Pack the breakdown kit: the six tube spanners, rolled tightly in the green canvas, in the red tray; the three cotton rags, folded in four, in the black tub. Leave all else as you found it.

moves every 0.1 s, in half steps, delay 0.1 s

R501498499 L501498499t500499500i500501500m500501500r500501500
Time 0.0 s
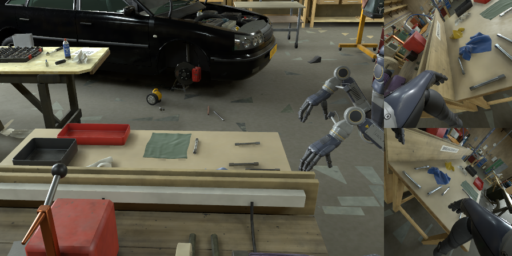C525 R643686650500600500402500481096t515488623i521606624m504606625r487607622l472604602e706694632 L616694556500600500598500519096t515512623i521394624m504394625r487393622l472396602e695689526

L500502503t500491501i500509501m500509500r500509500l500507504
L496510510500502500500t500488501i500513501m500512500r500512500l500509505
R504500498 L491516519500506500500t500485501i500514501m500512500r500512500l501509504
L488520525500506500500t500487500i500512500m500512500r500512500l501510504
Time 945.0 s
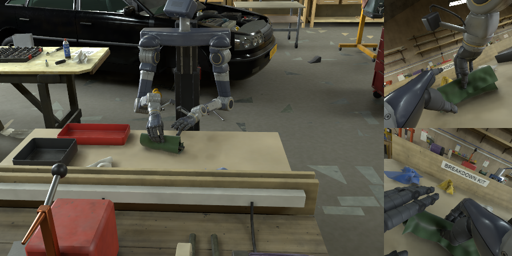C525 R461723673525592470486473405007t515526625i520552626m503545625r488549620l473550609e425719779 L478724686453566441514571569096t514484628i525364606m504353608r483361603l463379588e551723796

hold
hold
hold
hold
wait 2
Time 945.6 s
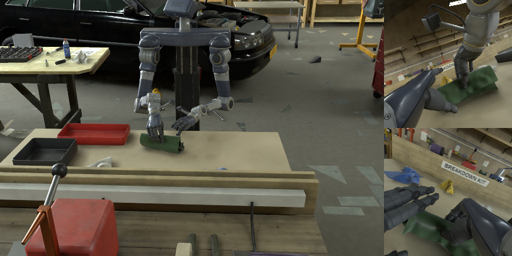C525 R461723673525592470486473405007t515526625i520552626m503545625r488549620l473550609e425719779 L478724686453566441514571569096t514484628i525364606m504353608r483361603l463379588e551723796

hold
hold
hold
hold
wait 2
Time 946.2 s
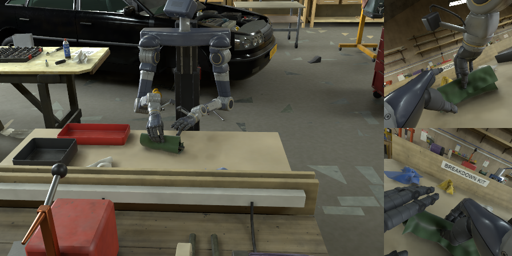C525 R461723673525592470486473405007t515526625i520552626m503545625r488549620l473550609e425719779 L478724686453566441514571569096t514484628i525364606m504353608r483361603l463379588e551723796

hold
hold
R498498496506500500500 L509494502503502500500t501517497i491533519m499552518r502550518l507541517
R498500490513500498500 L514488502507504501500t501513497i490541520m500594496r505591497l514575501
R499500483517502496500 L520486502513504501500m502591458r507587455l514573464
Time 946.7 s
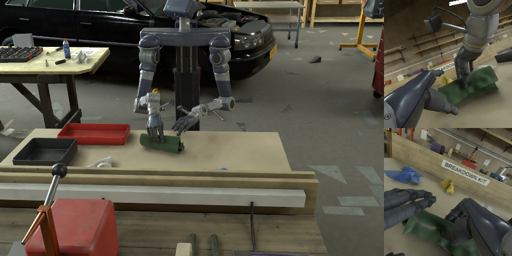C525 R461723672526593474486477404007t515526625i520552626m503545625r488549620l473550609e424717776 L479722687452567444515569571080t515495626i517391623m502408625r484414620l471423604e556722793

R501502479520502496500 L526482502514506499500i498515503
R499502477521502498500 L526480502514506499500i500512500m502511471
R498502479521500498500 L525482499514506502500t500505499i500510500
R498504482520500496500 L525486496516508504500t500513498i500510499
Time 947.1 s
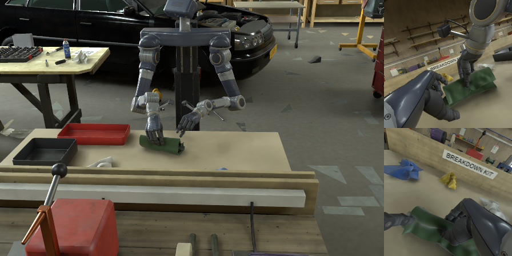C525 R461724668528595489484493401007t515526625i520552626m503545625r488549620l473550609e422712765 L485719687449573453517561577047t515497625i515413626m506457575r491460567l479461560e571717783

R498504482517502496500 L525488493517508502500i500511500
R499502483513502498500 L525488491518508501500t500506500i500507500
R498504487510500498500 L525492488520508502500t500487501i500506500m500500499r499500499l500499499e565432435
R498504490510500498500 L523494483520508502500t500495500m499500500
